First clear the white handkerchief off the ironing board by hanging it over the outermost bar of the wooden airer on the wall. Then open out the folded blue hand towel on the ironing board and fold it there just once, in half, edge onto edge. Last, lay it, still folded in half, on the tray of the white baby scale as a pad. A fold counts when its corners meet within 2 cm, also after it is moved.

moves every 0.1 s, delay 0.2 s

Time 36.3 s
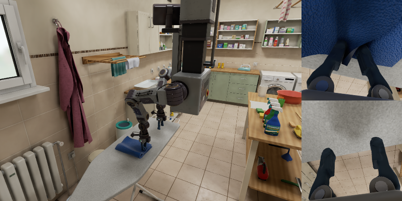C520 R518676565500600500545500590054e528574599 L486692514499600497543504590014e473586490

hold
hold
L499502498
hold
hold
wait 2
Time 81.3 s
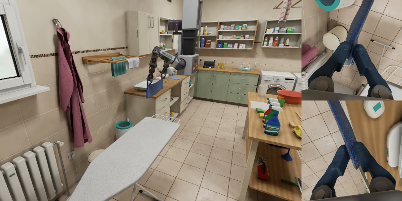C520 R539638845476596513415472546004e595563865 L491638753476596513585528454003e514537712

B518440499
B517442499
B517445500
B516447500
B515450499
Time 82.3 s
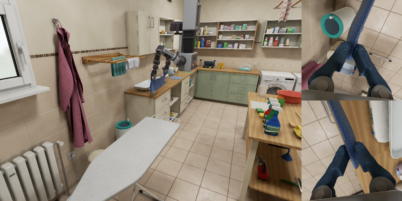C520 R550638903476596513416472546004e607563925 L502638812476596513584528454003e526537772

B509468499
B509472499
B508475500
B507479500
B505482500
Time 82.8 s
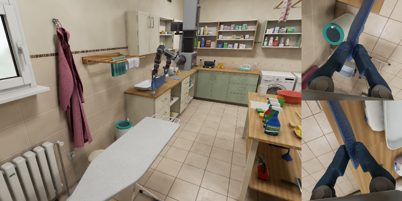C520 R554638924476596513416473546004e611563943 L506638833476596514584528454003e529537791

B504486500
B503489500
B502493500
B501496500
B504496500
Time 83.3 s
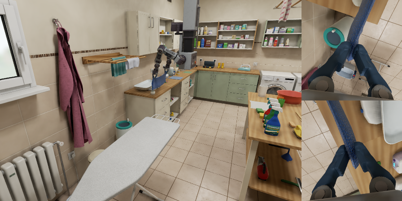C520 R556638933476596513416472546004e613563952 L508638842476596513584528454003e531537800

B512492500
B522484500
B533476500
B541469499
B547464499
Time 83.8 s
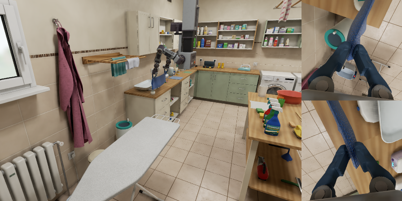C520 R554638938476596513416472546004e610563958 L506638847476596513584528454003e529537806

B551462500
B552461500
B551462500
B547465500
B541470500
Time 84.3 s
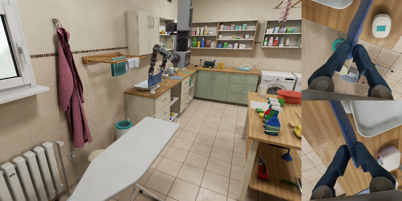C520 R542638964476596513416472546004e597563986 L494638872476596514584528454003e516537834

B533476500
B523483500
B512491500
R501500498
hold
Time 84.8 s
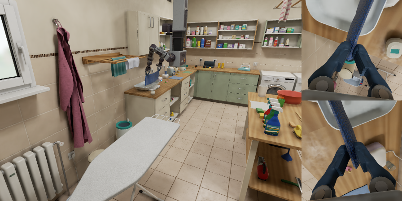C520 R530638990476596513416472546004e587563999 L481638899476596514584528454003e505537857

hold
hold
hold
hold
hold
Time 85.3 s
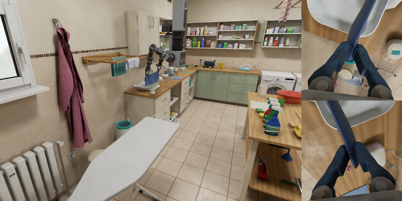C520 R530638990476596513416472546004e586563999 L481638899476596514584528454003e504537857

hold
hold
hold
hold
hold
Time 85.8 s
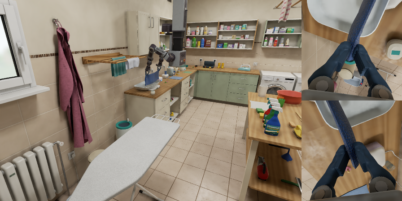C520 R530638990476596513416472546004e586563999 L481638899476596514584528454003e504537857

hold
hold
hold
hold
hold
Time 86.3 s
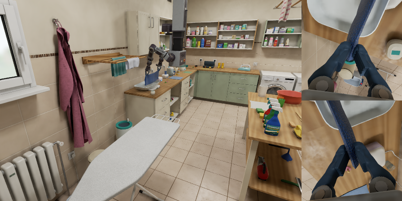C520 R530638990476596513416472546004e586563999 L481638899476596514584528454003e504537857

hold
hold
hold
hold
hold
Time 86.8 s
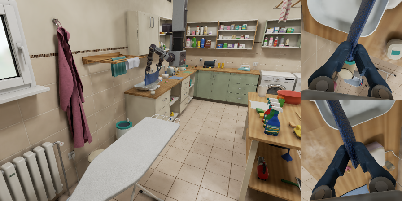C520 R530638990476596513416472546004e586563999 L481638899476596514584528454003e504537857

hold
hold
hold
hold
hold
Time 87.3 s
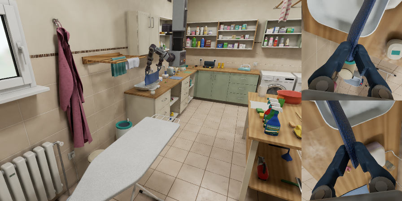C520 R530638990476596513416472546004e586563999 L481638899476596514584528454003e504537857

hold
hold
hold
hold
hold
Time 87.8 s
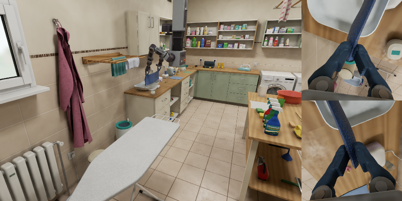C520 R530638990476596513416472546004e586563999 L481638899476596514584528454003e504537857

hold
hold
R479499509501500501500 L479499509501500502500
R458499518502499503500 L459499518502499503500
R442499526502499504500 L442498525502499505500
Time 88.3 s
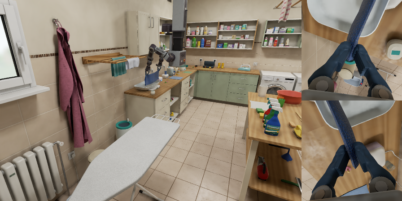C520 R530638990476596513416472546004e586563999 L481638899476596514584528454003e504537857

R438498528503499505500 L439498526502499505500
R438498528503499506500e465507477 L439499527503499506500
R438499528503499506500e464511473 L439499527503499506500
R439501528504500507500 L439501528504499507500
R441503528504500508500 L441503528504500508500
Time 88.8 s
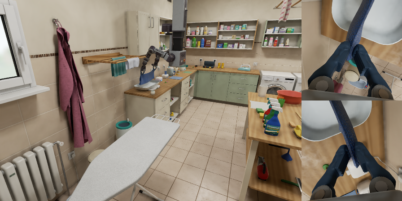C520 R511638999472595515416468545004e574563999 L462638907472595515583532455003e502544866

R450504525505500508500 L451504524504500508500
R462506520504500507500 L462505520504500508500
R471507517504500506500 L470506515503500507500
R474509516504501506500e480532458 L473508514503500506500
R475512513505500508500 L476514512503500507500
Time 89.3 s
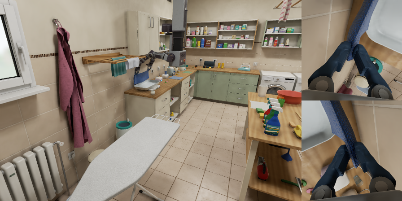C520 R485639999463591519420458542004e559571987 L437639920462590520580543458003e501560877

R477519510506500509500 L480524510504500508500
R488527505504499508500e504523499 L489530505504500508500
R501530498502499506500e506501515 L501530499504500506500
R510528493501499504500e508483524 L511526494503500505500e492496487
R515524490502499503500 L517525491e490490483
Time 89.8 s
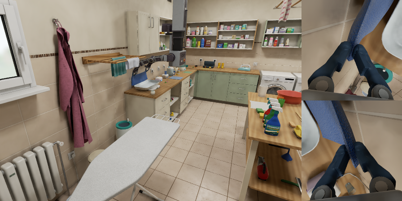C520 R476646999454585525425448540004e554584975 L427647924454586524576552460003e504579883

R526529485501500502500 L526529486501500503500
R537534480501500502500 L536534481
R545538476 L545538477501500501500
R548538474500500502500 L548538475501500501500
R548538474 L548537475
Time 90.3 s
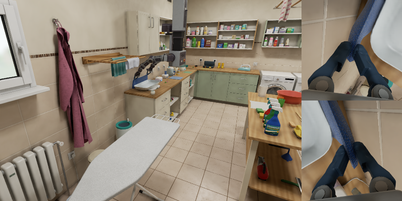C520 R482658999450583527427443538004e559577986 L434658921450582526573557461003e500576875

R548536475500500501500e512511514 L548536475501500501500
R545534476e512512511 L545534476
R543532478e510516508 L543532477e499516489
R539529480 L539529479e500516491
R536526482 L536526481e501516493
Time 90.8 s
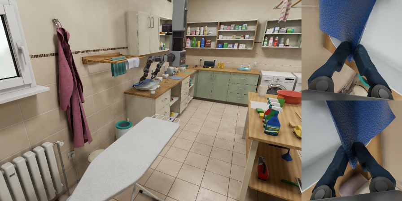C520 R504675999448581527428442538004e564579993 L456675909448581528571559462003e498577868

R532522483 L531522483e501515494
R527519485 L527519486
R519513490 L519513490
L510507495
R503502499
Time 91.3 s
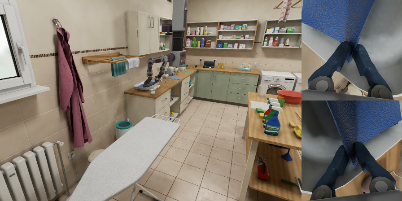C520 R520686992449581527428442538004e567585995 L471686901448581528571559462003e498583865

hold
hold
hold
hold
R500500500500500500518 L500501500499500500519
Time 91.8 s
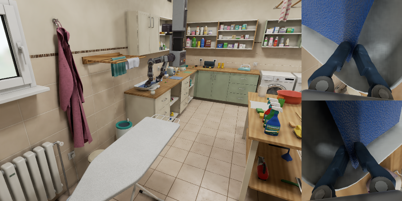C520 R522688991448581527428442538004e568586994 L474688900448581528571559462003e498584865

hold
hold
L500500500
R500500500
hold
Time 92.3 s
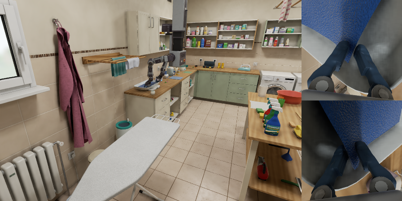C520 R522688991448581527428442538009e568586994 L474688900448581527571559462008e498585865

R503495498500500500507 L503494499500500499507
R509484495499500498500 L509483496499500498500
R513472494499500496532 L513472493498500496531
R513466494499500494500 L513467492496499495500
R510464495500501490500 L510465494492499494500
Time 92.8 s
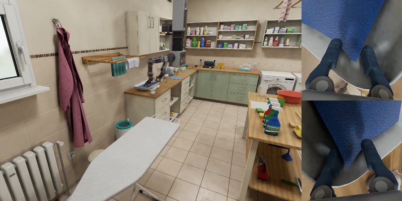C520 R523687991448581527428442538029e568584995 L474687900448581527572558462029e498582865

R505464498503501485500 L505464496486498494500e500466504
R502463502505502481500e489469491 L500463497481498493500
R499462504506503478500e486471485 L496462498479497493500
R499462505507503477500 L495462498478497493500
R499461505507503477500 L495462498477497493500
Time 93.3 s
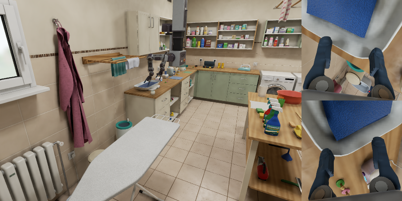C520 R527671989463588529420454538058e567570997 L479671897455588514577546456057e496567864

R499467504506503480500 L495467498480497494500
R499479502 L497479499487498496500
L499490500494498498500
hold
hold
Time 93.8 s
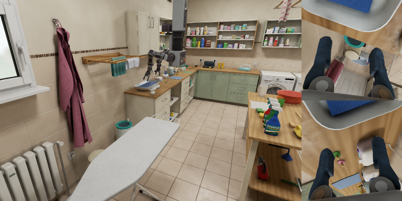C520 R527656991491592537411476538058e561560989 L477656896464592487582525448057e500556873

hold
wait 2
R500499499
L500500499
hold
R500499500
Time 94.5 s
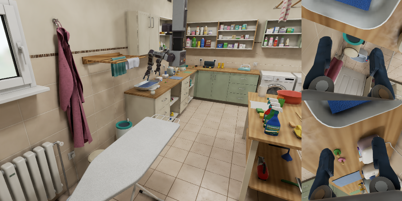C520 R527656991492592538411477538058e561560988 L477656896465592485582523448057e501556874

hold
hold
hold
hold
hold
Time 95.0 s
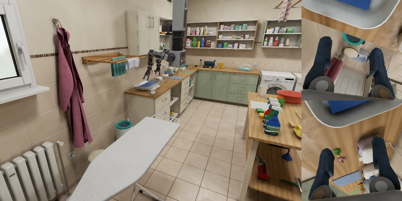C520 R527655991492592538411477538058e561559988 L477655896465592485582523448057e501556874

hold
hold
hold
hold
hold
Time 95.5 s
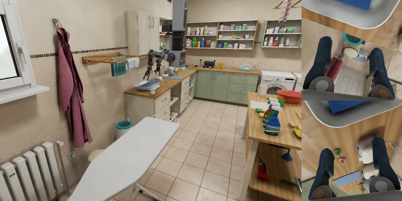C520 R527655991492592538411477538058e561559988 L477655896465592485582523448057e501556874

done
